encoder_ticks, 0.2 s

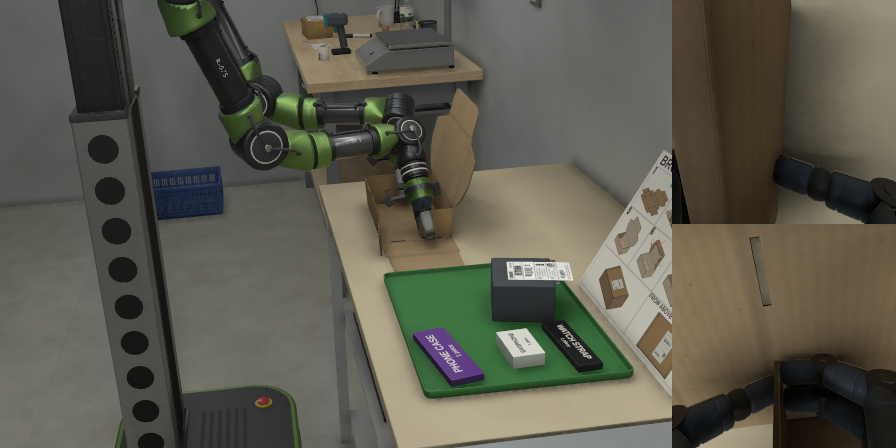R joints -18 15 73 -39 -94 -65, 566 -138 821, 19 2 -98, 6 100 3, 0, tips 0 -10 126, 12 4 126, -12 5 128. L joints -18 16 74 -30 -96 -75, 554 104 827, 5 -17 -98, 4 98 -17, 2, tips 0 1 119, 12 -19 128, -12 -17 134. Torso joints 701. Base. Camera 211 -1882 1589, 8 92 -38, 99 -11 -5
1839,2215,2884,1602,979,1307,0,0,-10,126,12,4,126,-12,5,128,1843,2233,2891,1706,961,1199,2,0,1,119,12,-19,128,-12,-17,134,701,0,0,2048

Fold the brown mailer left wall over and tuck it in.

1838,2219,2854,1603,995,1322,0,0,1,121,12,-4,124,-12,-4,124,1843,2237,2889,1701,957,1196,0,0,-12,105,12,-13,125,-12,-9,132,701,0,0,2048
